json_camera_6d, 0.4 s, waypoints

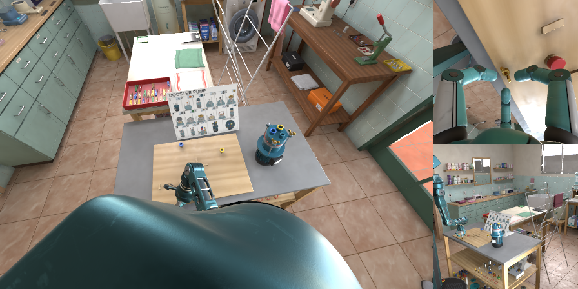R -140 275 844, 0 54 84, 68 -62 40, 34, tips 0 -26 137, 22 13 136, -22 13 137. Base. Head 34 57. Camera 899, 0 -54 -84
{"arm": {"position": [-0.140, 0.275, 0.844], "rotation": [-0.736, -0.570, 0.365, 0.677, -0.618, 0.399], "gripper": 0.034, "thumb": [0.000, -0.026, 0.137], "index": [0.022, 0.013, 0.136], "middle": [-0.022, 0.013, 0.137]}, "base": [0.000, 0.000, 0.000], "head": [0.600, 0.999]}

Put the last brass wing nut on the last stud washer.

{"arm": {"position": [-0.141, 0.291, 0.870], "rotation": [-0.733, -0.573, 0.366, 0.680, -0.615, 0.400], "gripper": 0.034, "thumb": [0.000, -0.026, 0.136], "index": [0.022, 0.013, 0.136], "middle": [-0.022, 0.012, 0.136]}, "base": [0.000, 0.000, 0.000], "head": [0.595, 0.999]}
